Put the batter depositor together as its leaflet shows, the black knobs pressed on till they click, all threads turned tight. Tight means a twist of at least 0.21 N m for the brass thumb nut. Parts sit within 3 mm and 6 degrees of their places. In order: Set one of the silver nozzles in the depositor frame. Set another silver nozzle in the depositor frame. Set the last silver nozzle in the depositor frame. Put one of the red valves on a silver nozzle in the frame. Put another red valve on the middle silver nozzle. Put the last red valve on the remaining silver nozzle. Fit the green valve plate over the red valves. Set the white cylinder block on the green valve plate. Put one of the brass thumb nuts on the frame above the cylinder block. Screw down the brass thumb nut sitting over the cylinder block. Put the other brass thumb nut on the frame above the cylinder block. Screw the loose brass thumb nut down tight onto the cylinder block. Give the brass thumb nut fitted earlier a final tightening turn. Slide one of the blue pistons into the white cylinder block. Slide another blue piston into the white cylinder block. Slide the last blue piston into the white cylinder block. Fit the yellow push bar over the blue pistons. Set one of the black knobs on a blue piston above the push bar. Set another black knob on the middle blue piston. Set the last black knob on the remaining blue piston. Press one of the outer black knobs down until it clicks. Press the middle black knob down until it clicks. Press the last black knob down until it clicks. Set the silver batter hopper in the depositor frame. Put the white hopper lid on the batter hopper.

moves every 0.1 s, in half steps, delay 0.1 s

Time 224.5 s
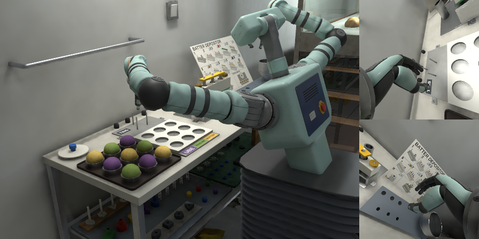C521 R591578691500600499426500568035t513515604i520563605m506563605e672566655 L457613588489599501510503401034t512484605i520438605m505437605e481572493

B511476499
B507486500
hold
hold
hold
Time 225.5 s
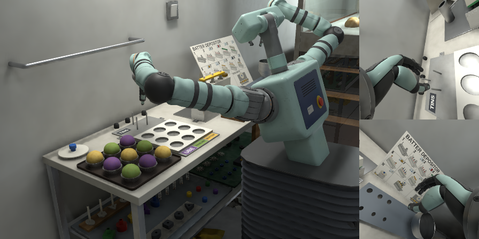C521 R593578703500600499426500568035t513515604i520563605m506563605e674566667 L459613600489599502510503401034t512484605i520438605m505437605e484572505

L498514529499512502500
L494530565501526503500
L492540583501532503500
L492544587500536504500
L492542590501536506500
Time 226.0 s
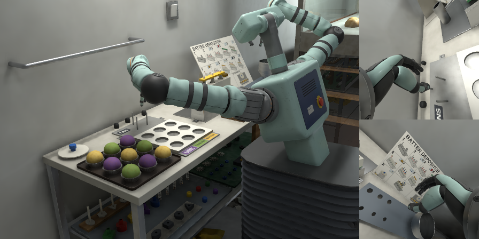C521 R593578702500600500426500568035t513515604i520563605m506563605e674566667 L457619612488599503494502400034t512484605i520438605m505437605e479576517

L492542590501536506500
L493542588501536506500
L493540586501534506500
L494534572501530506500
L498528556500524504500
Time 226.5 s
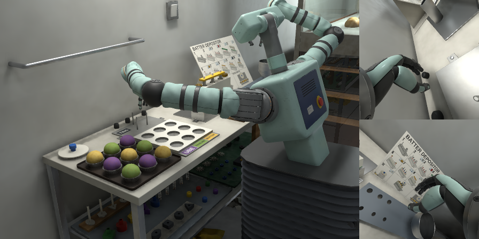C521 R593578702500600500426500568035t513515604i520563605m506563605e674566667 L455631637486599507461501408034t512484605i520438605m505437605e478589546

L499514531501512503500
hold
hold
hold
hold
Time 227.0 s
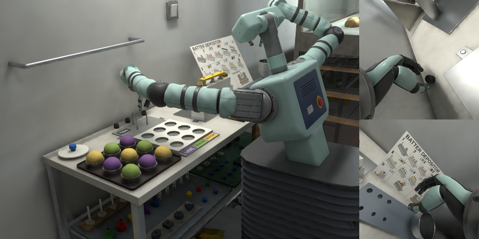C521 R593578702500600500426500568035t513515604i520563605m506563605e674566667 L454635645485599509451500413034t512484605i520438605m505437605e481593558

hold
L501510498
L500524496501502503500
L500528496
L500522496500500500500
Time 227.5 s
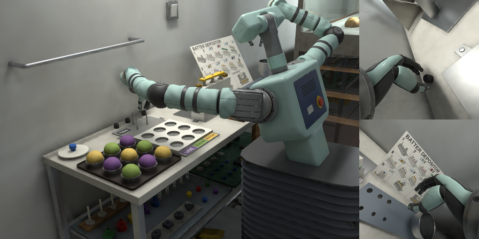C521 R593578702500600499426500568035t513515604i520563605m506563605e674566667 L454638645485598509451500413034t512484605i520438605m505437605e481595558

L502510497
hold
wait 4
L500496496
hold
hold
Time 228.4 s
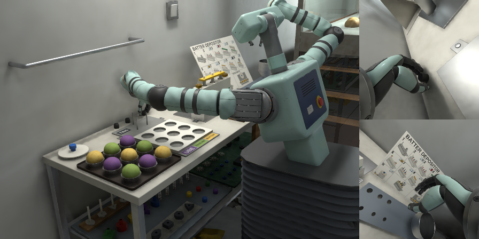C521 R593578702500600499426500568035t513515604i520563605m506563605e674566667 L454642645485598509451500413034t512484605i520438605m505437605e481597557

hold
Lt500494500i500505500m500505500
hold
Li500505500m500505500
Lt500495500i500506500m500505500
Lt500496500i500505500m500505500
Lt500496500i500506500m500505500
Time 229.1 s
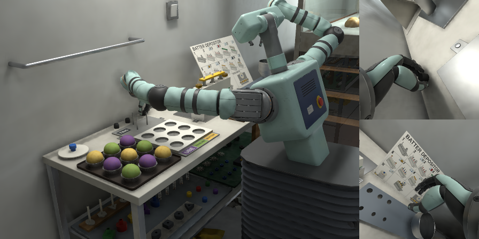C521 R593578702500600499426500568035t513515604i520563605m506563605e674566667 L454642645485598509451500413022t513478605i520444605m505443605e481597557

Lt500501500i500501500m500506500
Lt501496499i499503499m500502499
Lt501487496i499506498m500504498
Lt502479493i498509497m499506496
L502492497t501483495i499507498m500505498e503492507
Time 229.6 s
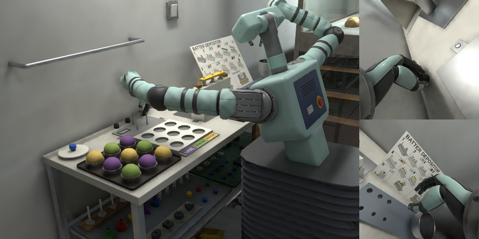C521 R593578702500600499426500568035t513515604i520563605m506563605e674566667 L454642645485598509450500413018t513477605i520447605m505447605e481597557

L504480498i499508497m500506497
L517466499500496500500
L539456502500490500500t502484495
L561446506500486500500t502483494i498509497m499507497
L577442509500482500500t503481494i498510497m499508497
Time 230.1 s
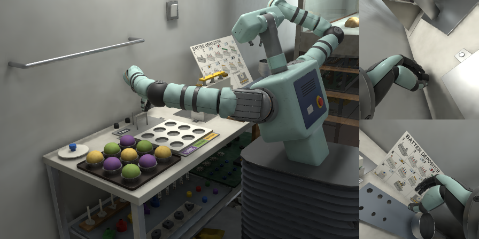C521 R593578702500600499426500568035t513515604i520563605m506563605e674566667 L458636645484598508454500411016t512475604i521447605m506447605e480591555

L588444511500480500500t503479493m499509497
L592446512501480498500t503480493i498511497
L592444512501480498500e517436506
L594444513500480500500m500509496
L594446513500478500500
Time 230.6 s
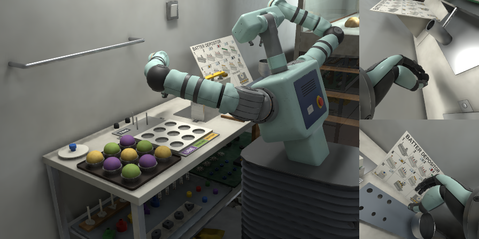C521 R593578702500600499426500568035t513515604i520563605m506563605e674566667 L481621649482598505471500404015t512474604i521447606m505447605e482575552

L594446513499478497500
L592446512499480497500
L592446512501480498500
L592446512501478498500
L593444510500478500500e567436536
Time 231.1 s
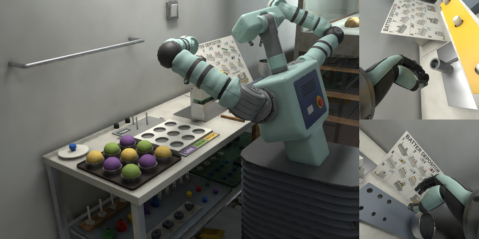C521 R593578702500600499426500568035t513515604i520563605m506563605e674566667 L507607653482598501491500400015t512475604i521447606m505447605e493557558

L593446510500480500500
L594446513501480498500
L590452512501480498500
L583462511500480500500e561480539
L571482508500486500500e536504540
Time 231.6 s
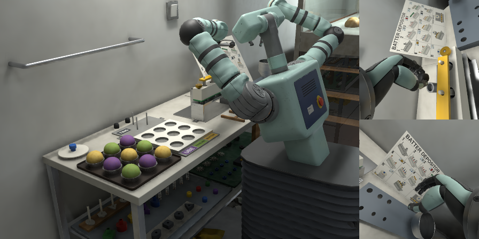C521 R593578702500600499426500568035t513515604i520563605m506563605e674566667 L533593657482598498511500401015t512475604i521447606m505447605e513541567

L547508504500494500500e516516531
L523516501e506514520
L508506498
hold
hold
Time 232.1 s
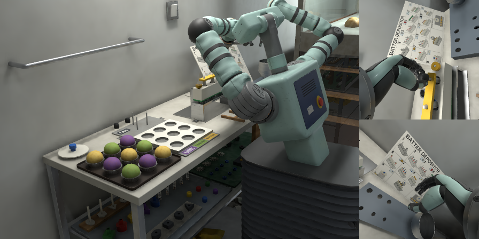C521 R593578703500600499426500568035t513515604i520563605m506563605e674566667 L544593659482598496518499402015t512475604i521447606m505447605e518542573

hold
L499498497
hold
hold
hold
L500500496502500504500
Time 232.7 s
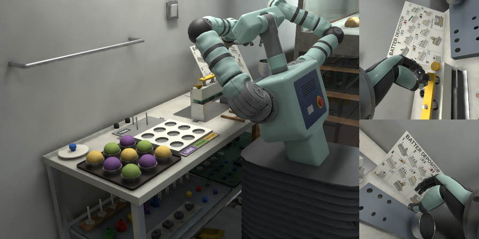C521 R593578702500600499426500568035t513515604i520563605m506563605e674566667 L545593659482598496518499402015t512475604i521447606m505447605e518542573

L500502496
L499504497
L499506497502500501500
L500506496
L500504496
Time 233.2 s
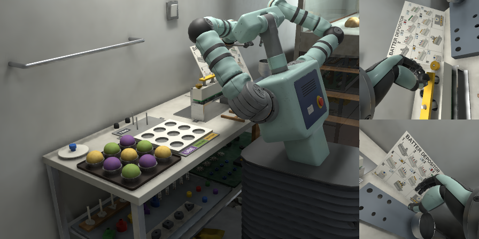C521 R593578702500600499426500568035t513515604i520563605m506563605e674566667 L544595659480598497518501402015t512475604i521447606m505447605e518542573

L499504497
L499506497
L499510497
L499512497
hold
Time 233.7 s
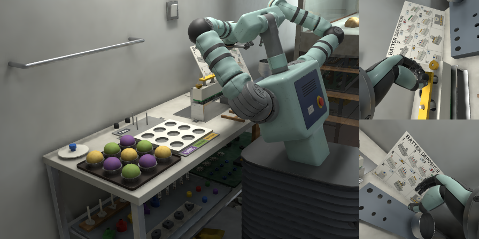C521 R593578702500600500426500568035t513515604i520563605m506563605e674566667 L544596658480598498518502402015t512474604i521447606m505447605e518542573

hold
hold
Lt502485495i498509497m500506498
L501506498t501495499i499503499m500502499
L501504498t500501500i500499500m500499500
Lt500501500i500498500
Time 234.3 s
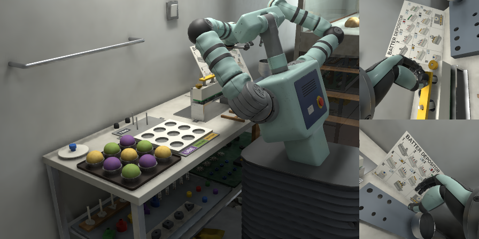C521 R593578702500600500426500568035t513515604i520563605m506563605e674566667 L544597659480598498518502402016t512475604i520447605m505447605e518542574

Lt500501500i500498500m500498500
L500500496t500502500i500497500m500498500
L500494496t500505500i500494500m500494500
L500488496t501508500i500491500m500492500
L499468497t501506500i500494500m500494500
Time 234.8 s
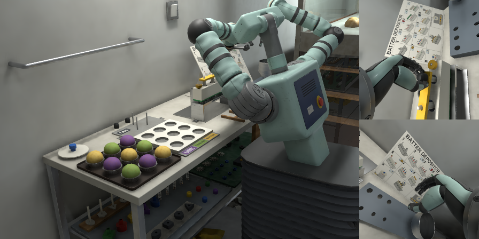C521 R593578702500600499426500568035t513515604i520563605m506563605e674566667 L544597659480598498518501402023t512478604i520443606m505444605e518542573

L492454495
L462468481500504500500t500501500
L432492466500508500500
L411512457500510500500
L405524456498510499500
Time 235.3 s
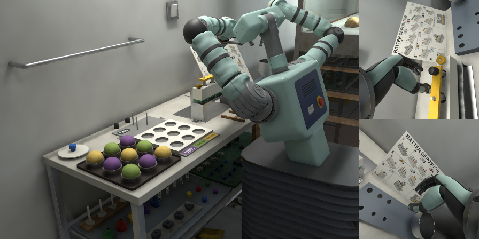C521 R593578702500600499426500568035t513515604i520563605m506563605e674566667 L536591655480598498515501401034t513484604i520437606m505438605e511542567

L407528457498512499500
L408530458500512500500
L409530456500512500500
L408530455498512499500e451542443
L405530456498512499500e458542442
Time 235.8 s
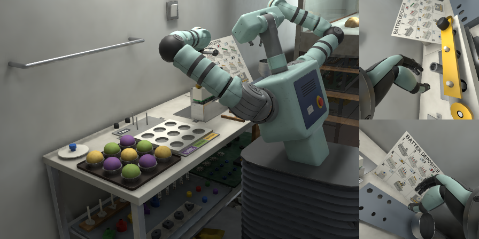C521 R593578702500600499426500568035t513515604i520563605m506563605e674566667 L510599644481598500503501400035t513484605i520437606m505438605e491554551

L407528457500512500500e462548447
L408530458500512500500
L408528458500512500500
L407528457499512502500
L407530457499512502500
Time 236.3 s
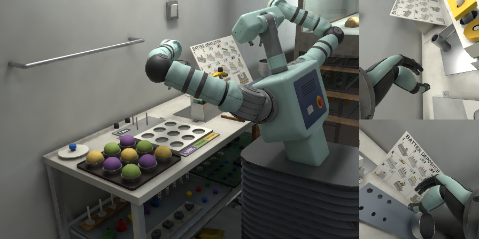C521 R593578702500600499426500568035t513515604i520563605m506563605e674566667 L484608632482598502491501400035t513484605i520437606m505438605e482566535

L407530457500510500500
L407528457500510500500
L408528458500512500500
L408530458500512500500
L407532457499512502500e492534505
